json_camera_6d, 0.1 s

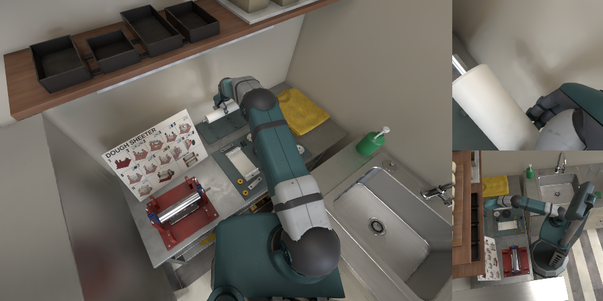R -14 -215 1058, 26 54 80, -55 -59 58, 43, tips 16 18 124, 21 76 126, 4 76 125. Base. Camera 971, 0 -53 -85
{"arm": {"position": [-0.014, -0.215, 1.058], "rotation": [-0.790, 0.596, -0.145, -0.555, -0.593, 0.584], "gripper": 0.043, "thumb": [0.016, 0.018, 0.124], "index": [0.021, 0.076, 0.126], "middle": [0.004, 0.076, 0.125]}, "base": [0.000, 0.000, 0.000]}

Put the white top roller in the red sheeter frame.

{"arm": {"position": [-0.041, -0.207, 1.013], "rotation": [-0.787, 0.589, -0.185, -0.558, -0.552, 0.619], "gripper": 0.028, "thumb": [0.019, 0.056, 0.112], "index": [0.020, 0.049, 0.118], "middle": [0.004, 0.061, 0.121]}, "base": [0.000, 0.000, 0.000]}
